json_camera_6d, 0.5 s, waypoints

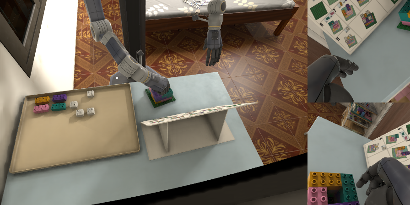R 36 -63 931, 12 44 89, 99 5 -15, 22, tips 15 21 125, 15 73 126, 6 44 74, -10 40 66, -21 39 60. L 285 -253 1018, -3 54 84, -3 -84 54, 96, tips 15 12 123, 21 -106 124, 4 -106 125, -12 -107 122, -28 -104 102. Base. Camera 836, 4 -55 -84
{"right": {"position": [0.036, -0.063, 0.931], "rotation": [0.110, -0.896, 0.430, 0.987, 0.048, -0.153], "gripper": 0.022, "thumb": [0.015, 0.021, 0.125], "index": [0.015, 0.073, 0.126], "middle": [0.006, 0.044, 0.074], "ring": [-0.010, 0.040, 0.066], "little": [-0.021, 0.039, 0.060]}, "left": {"position": [0.285, -0.253, 1.018], "rotation": [-0.999, 0.003, -0.043, -0.026, -0.840, 0.542], "gripper": 0.096, "thumb": [0.015, 0.012, 0.123], "index": [0.021, -0.106, 0.124], "middle": [0.004, -0.106, 0.125], "ring": [-0.012, -0.107, 0.122], "little": [-0.028, -0.104, 0.102]}, "base": [0.000, 0.000, 0.000]}

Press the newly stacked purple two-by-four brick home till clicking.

{"right": {"position": [0.039, -0.051, 0.945], "rotation": [0.197, -0.912, 0.360, 0.970, 0.129, -0.204], "gripper": 0.022, "thumb": [0.015, 0.020, 0.125], "index": [0.015, 0.072, 0.126], "middle": [0.006, 0.044, 0.074], "ring": [-0.010, 0.040, 0.066], "little": [-0.021, 0.039, 0.060]}, "left": {"position": [0.285, -0.253, 1.018], "rotation": [-0.999, 0.004, -0.042, -0.026, -0.840, 0.542], "gripper": 0.096, "thumb": [0.015, 0.012, 0.123], "index": [0.021, -0.106, 0.124], "middle": [0.004, -0.106, 0.125], "ring": [-0.013, -0.107, 0.122], "little": [-0.028, -0.104, 0.102]}, "base": [0.000, 0.000, 0.000]}
